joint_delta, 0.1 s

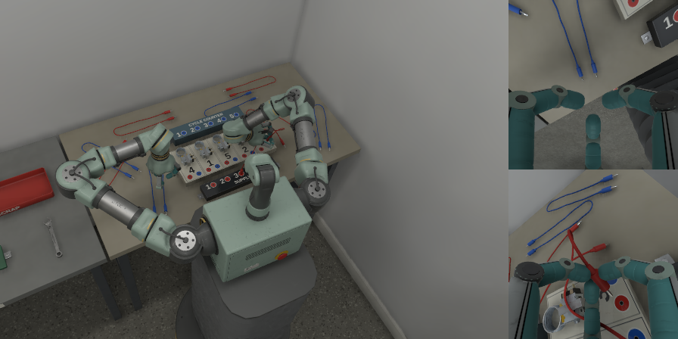R joints 102 25 -131 106 -154 133 91, 480 -333 93, 8 -81 -58, -47 48 -74, 9, tips 0 -12 131, 13 8 132, -11 4 131. L joints 105 43 -94 127 -112 108 -40, 384 169 187, 0 0 -100, 0 -100 0, 23, tips 0 20 132, 17 -10 132, -17 -10 132. Torso joints 378. Base. Camera -482 404 1540, 47 -34 -81, -44 -89 11

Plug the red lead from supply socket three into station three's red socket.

R462485500478486494531491t500503498i491495495m506499496 L500500501501500500501501t500500500i500500500m500500500 B500500500
